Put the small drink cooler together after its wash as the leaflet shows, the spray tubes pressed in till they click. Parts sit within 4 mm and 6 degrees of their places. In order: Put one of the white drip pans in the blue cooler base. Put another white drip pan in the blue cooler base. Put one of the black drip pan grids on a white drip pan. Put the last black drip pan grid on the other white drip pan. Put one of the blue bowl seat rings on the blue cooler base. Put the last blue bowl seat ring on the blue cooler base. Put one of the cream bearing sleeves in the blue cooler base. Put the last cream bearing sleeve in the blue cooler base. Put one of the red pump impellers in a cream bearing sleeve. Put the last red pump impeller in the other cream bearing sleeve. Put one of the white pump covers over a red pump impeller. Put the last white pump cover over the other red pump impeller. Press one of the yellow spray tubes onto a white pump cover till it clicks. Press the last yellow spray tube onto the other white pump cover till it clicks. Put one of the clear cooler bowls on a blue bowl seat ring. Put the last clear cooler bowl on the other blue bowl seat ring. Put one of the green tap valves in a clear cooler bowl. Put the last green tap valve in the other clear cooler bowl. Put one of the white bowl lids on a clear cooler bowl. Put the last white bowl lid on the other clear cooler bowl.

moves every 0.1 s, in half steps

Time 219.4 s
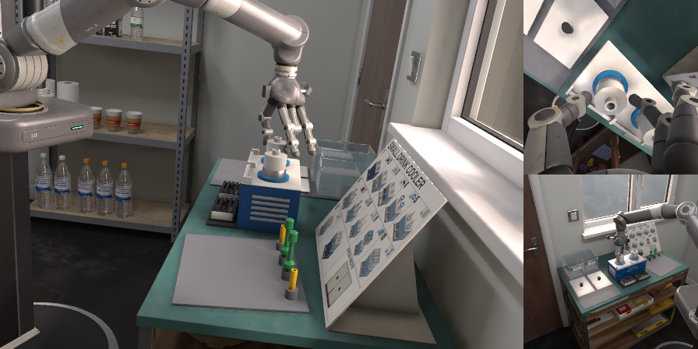C518 R519576575501600498560498420065t500455676i530610668m500543678r470611668e436484528

Ri500515489r500513490
Ri500511491r500512491
Ri500508494
Rr500503497
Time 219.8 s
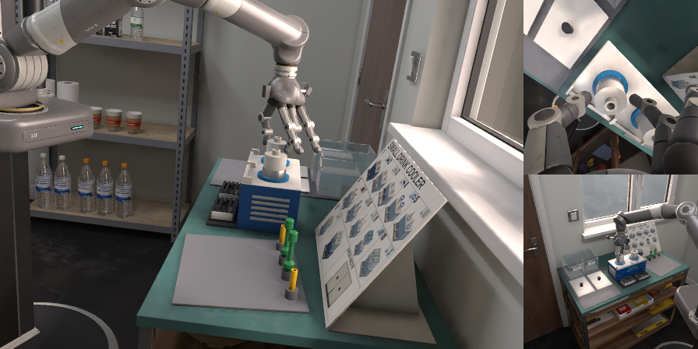C518 R519576575501600498560498420066t500454676i530622659m500543678r470622659e436484528

Ri500502498r500503497
hold
R500496500t500504500m500495500r500503497
R500478498t500512500m500488500
R500456492500504500500t500512500m500487500
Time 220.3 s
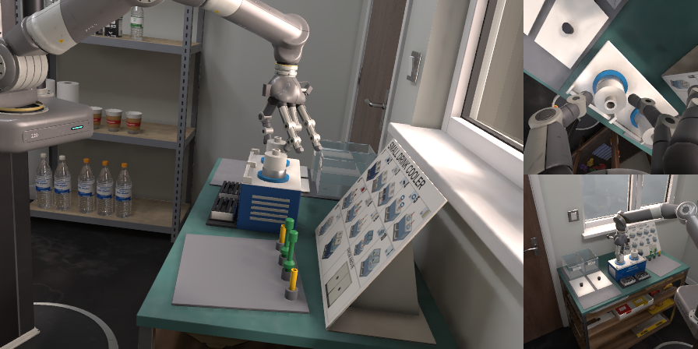C518 R519574575501600498560498420057t500458676i530624657m500539679r470621660e435483528

R500444473500514500500t500512500m500487500
R504444450500524500500t500501499m500496499
R506462419500540500500t500505499i500498502m500494498r500503498
R507482397500554500500t500504500i500501500m500496500r500504496e481488460
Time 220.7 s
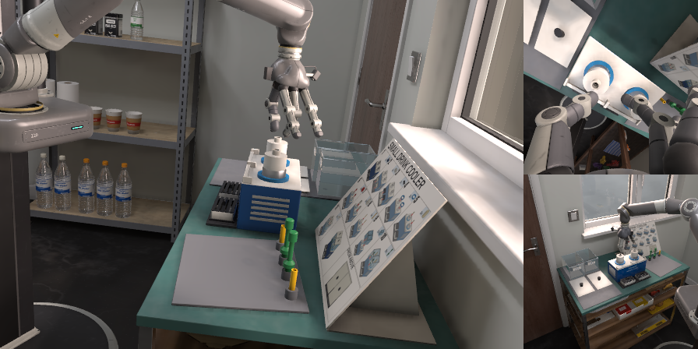C518 R520563564501600498543497410038t500466676i530624657m500528678r470621660e430478526

R507496386498558500500e483496459
R508504385498558500500t500504501m500497501e486498464
R507510388498558500500t500505500r500501499e492504467
R508520391498558501500t500501500i500501499e497512468
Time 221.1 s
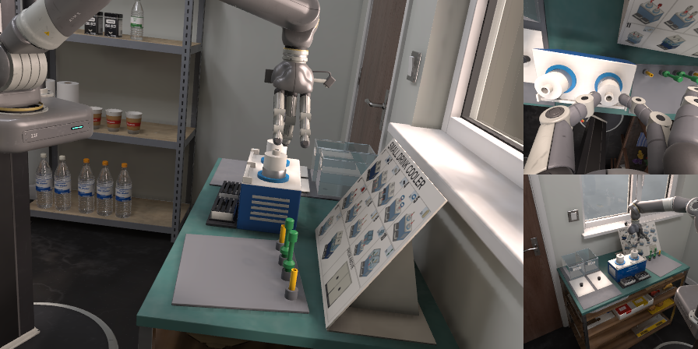C518 R521563542500600497505497400030t500471676i530623658m500524678r470624657e427477517

R508544401498552501500t500504499i500499500m500493498r500497502
R507570413498544500500t500503500i500502498m500499500r500501500
R505586423498538500500t500503499i500502498m500496499r500500501
R505592429498536500500t500501500i500505496m500503501r500501499
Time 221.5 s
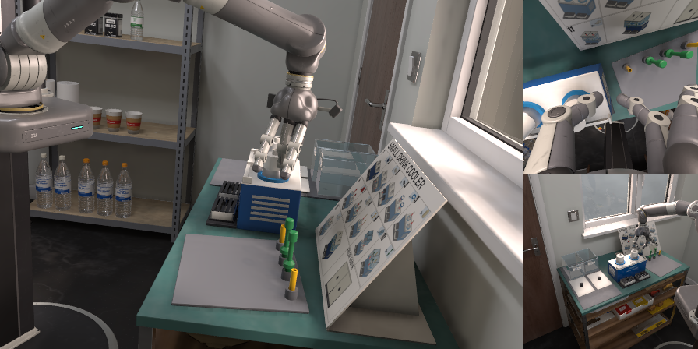C518 R523578519498600496463495407022t500475676i530621660m500520678r470625657e429483510

R506592435498534500500i500505496e516546467
R504588441498530500500i500503497r500502498
R501568455500522500500m500501500r500503497
R500544475500514498500i500502498r500503497
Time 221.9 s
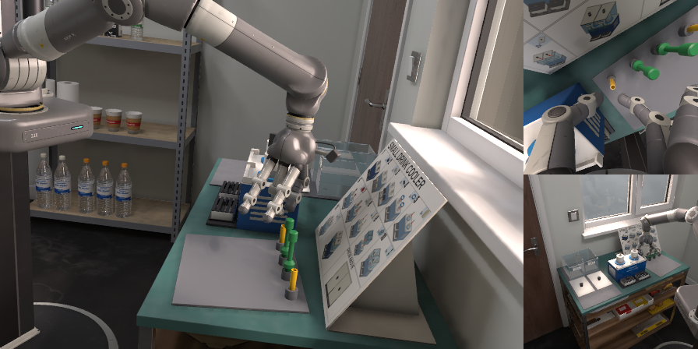C518 R524595507496600496445495417024t500475676i530623659m500522678r470621660e433493504

R501522488499508498500r500505496
R499510494r500503497
hold
R500500500r500505496
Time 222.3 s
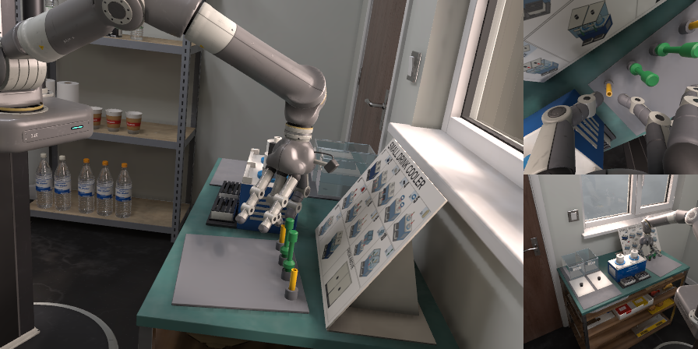C518 R524600504497600496440495420024t500475676i530623659m500522678r470620661e434495503

Rr500503497
Rr500505496
Rr500504496
hold
hold
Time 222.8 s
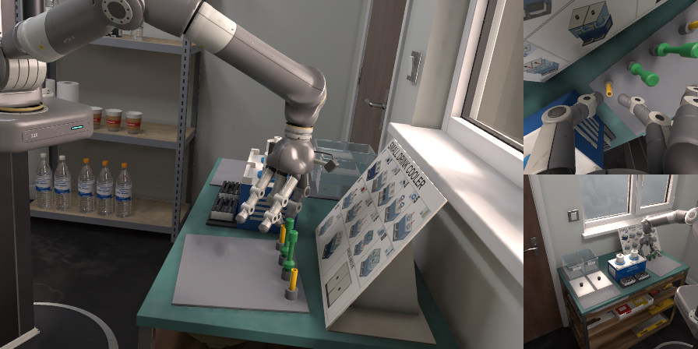C518 R524600504497600496440495420024t500475676i530623658m500522678r470622660e434495503

R502516500r500505496
R501534502
R501540502r500503497
R500534500
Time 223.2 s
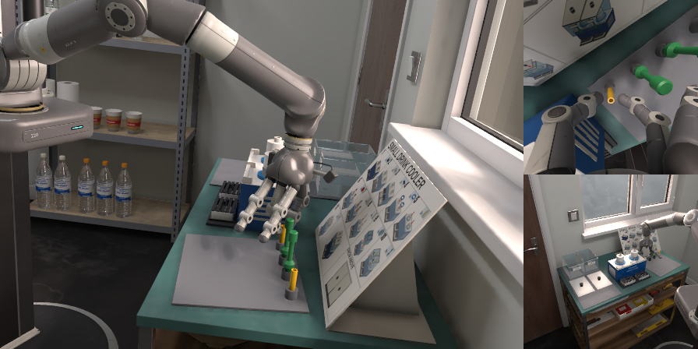C518 R524606505497600496441495420024t500475676i530623658m500522678r470625656e435498503

R500520500
hold
R500498500
Rt500504500i500502498m500496500
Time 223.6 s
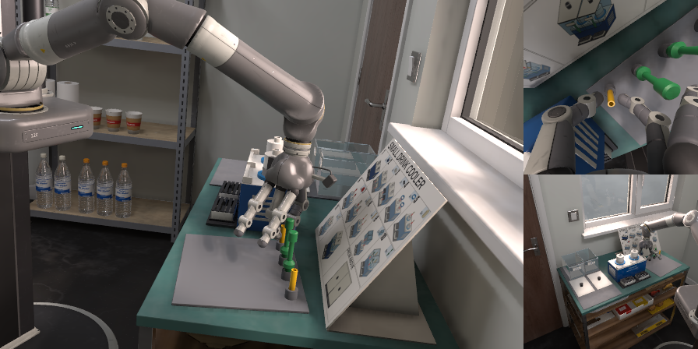C518 R524608505497600496440495420024t500475676i530623658m500522678r470625656e436499503

Rm500495500
Rt500504500m500495500
Rt500504500i500502498m500495500
Rt500504500m500495500
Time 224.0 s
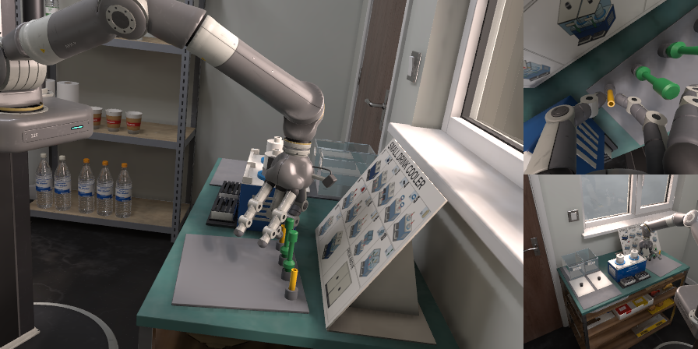C518 R524608505497600496440495420013t500480676i530622659m500516678r470625656e436499503

Rt500504500m500495500
Rt500504500m500495500
Rt500501499m500496498r500499501
Rt500506497i500500499m500488494r500495505
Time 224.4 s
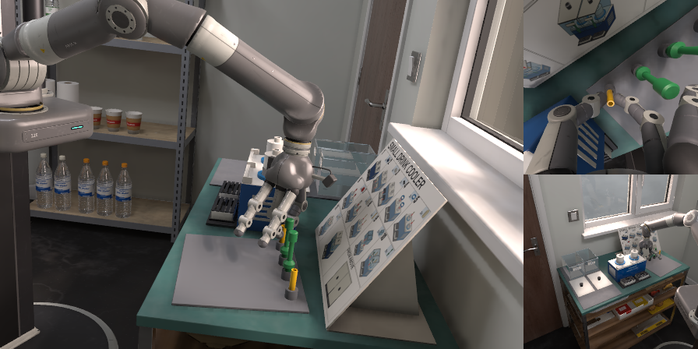C518 R524608505497600496440495420008t500482676i530622660m500514679r470625657e436499503

Rt500512495i500496503m500481491r500493506
Rt500514494i500493505m500480490r500493506
Ri500494505m500480491r500492506
Rt500513495i500496503r500492506
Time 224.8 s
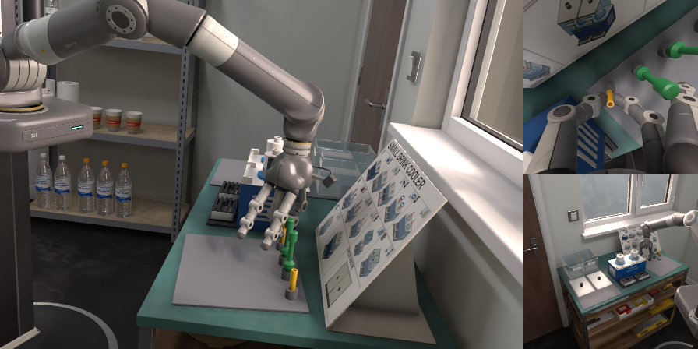C518 R524608505497600496440495420006t500483675i530611669m500512677r470615665e436499503

Rr500492506
Ri500498501r500492505
R500496500r500492505
R500478500i500498501r500493504
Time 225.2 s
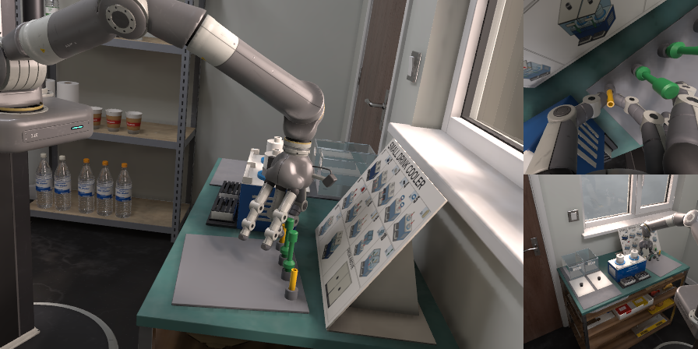C518 R524607505497600496440495420006t500483675i530608670m500512677r470606671e436499503

R500456500i500496502r500493504
R499442504500498500500i500495503e487476501
R498436510500494500500i500495503r500496502
R493426527500488502500i500495502r500497501
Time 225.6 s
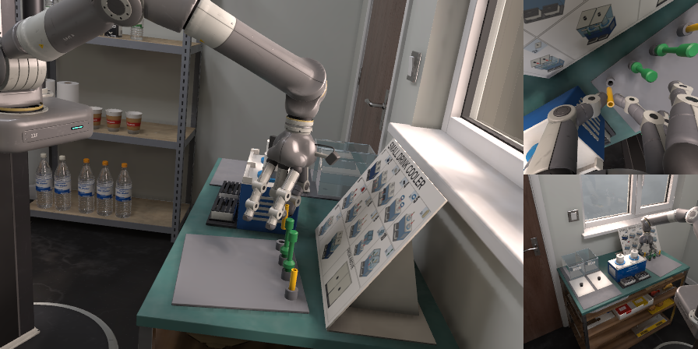C518 R524596506497600496442495419006t500483675i530603673m500512677r470600674e433493504

R490412549500478502500
R488406565500472500500i500497501r500497501
R487408571500470500500i500495502r500497501e477452527
R485410570501468502500e479460526
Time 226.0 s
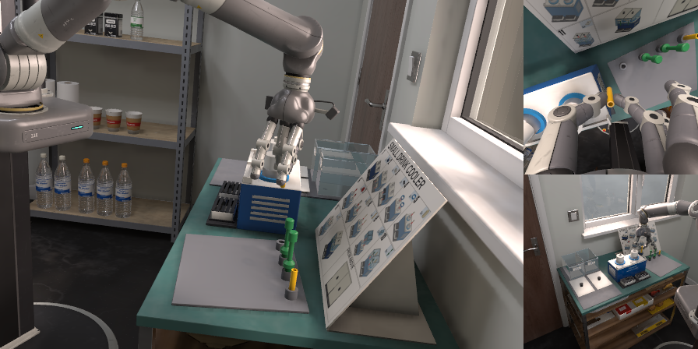C518 R521574521498600495462495408006t500483675i530597675m500512677r470596676e428481510

R487414571501468502500e480462530
R486424575500468500500e484466533
R485440577500466500500e487474530
R486470565500470502500e495484521
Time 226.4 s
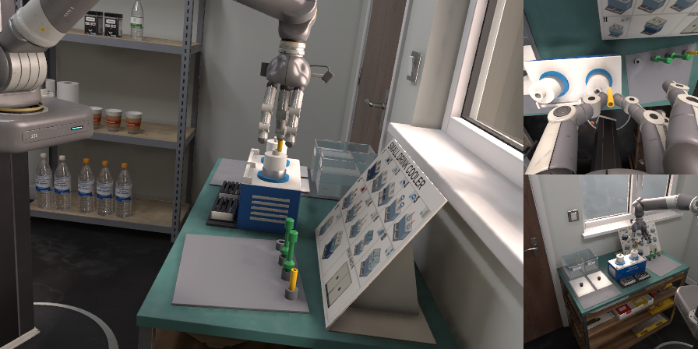C518 R518559535500600495484495401006t500483675i530595676m500512677r470595676e424474517

R492496548500478502500
R495504528502488500500
R497502512
hold
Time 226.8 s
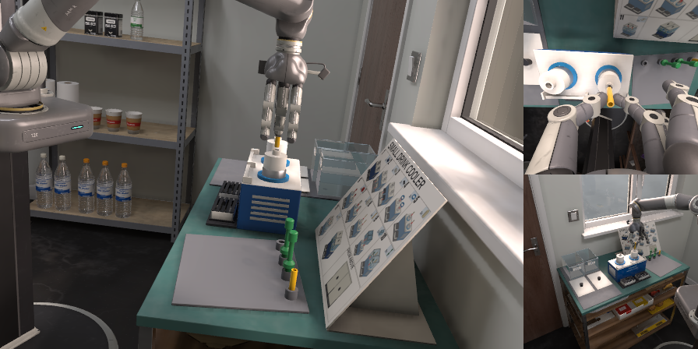C518 R517559542500600495495495400006t500483675i530595676m500512677r470595676e424472518

hold
hold
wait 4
R500502500
R499506498
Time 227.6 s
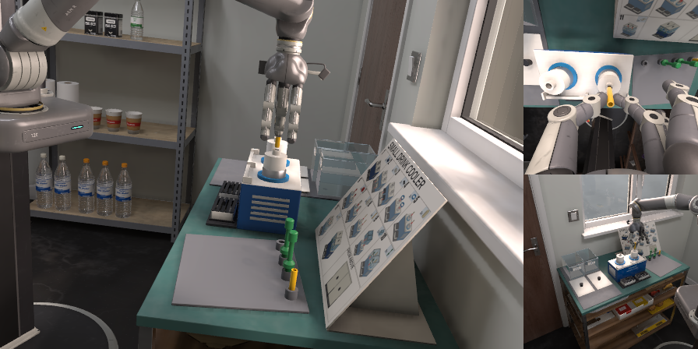C518 R517559542500600495494495400006t500483675i530595676m500512677r470595676e424473518

R499506498
R500506500
R500508502
R500508500
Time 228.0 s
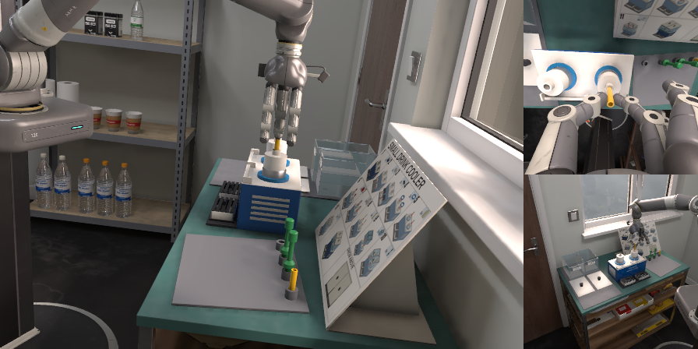C518 R517561542500600495494495400006t500483675i530595676m500512677r470595676e424473518

R500508498
R498506500
R500504500
R500502500
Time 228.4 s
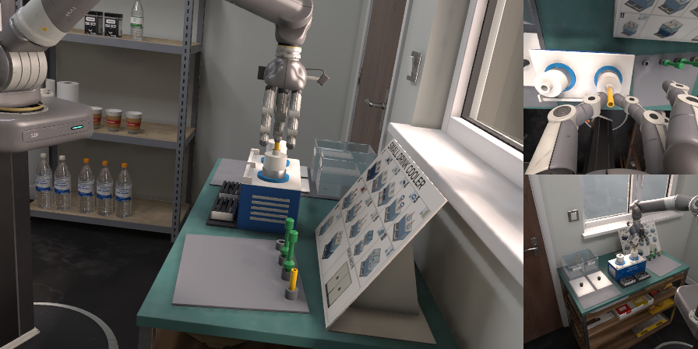C518 R517562542500600495494495400006t500483675i530595676m500512677r470595676e424473518

hold
hold
hold
R500504500t500521490i500502499m500468483r500502499
R500510500t500530483m500456470
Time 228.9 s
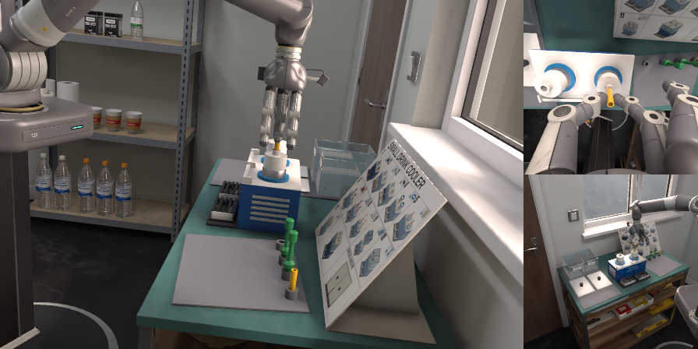C518 R517563542500600495494495400005t500484675i530595676m500512677r470595676e424473518

R500514500t500531483i500501500m500455470r500501500
R498516501500500502500i500499501m500454469r500499500
R498522500r500498501
R500528500
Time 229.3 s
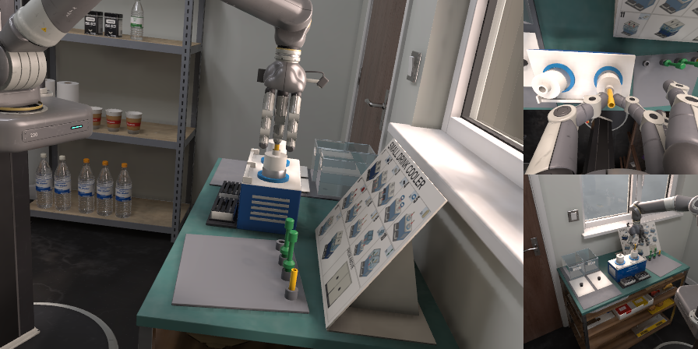C518 R517564542500600495495495400004t500485674i530596676m500512677r470595676e425474518

R500534500
R500538500
hold
R500536500
hold
